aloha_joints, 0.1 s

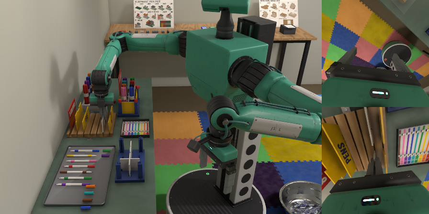R joints 83 50 -95 108 -98 82 -8, 549 -242 76, 0 -1 -100, -92 40 0, 3. L joints 132 89 -119 113 96 -101 25, 436 515 250, 0 0 -100, 0 -100 0, 110. Torso joints 587. Base. Camera 880 1067 850, -39 -79 -48, -90 44 0
[2.301, 1.549, -2.077, 1.977, 1.675, -1.769, 0.434, 1.00, 1.454, 0.875, -1.658, 1.890, -1.705, 1.429, -0.134, 0.03, 0.587, 0.000, 0.000, 0.000]

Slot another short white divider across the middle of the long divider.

[2.301, 1.548, -2.078, 1.976, 1.675, -1.768, 0.433, 1.00, 1.487, 0.824, -1.636, 1.856, -1.668, 1.468, -0.210, 0.00, 0.587, 0.000, 0.000, 0.000]
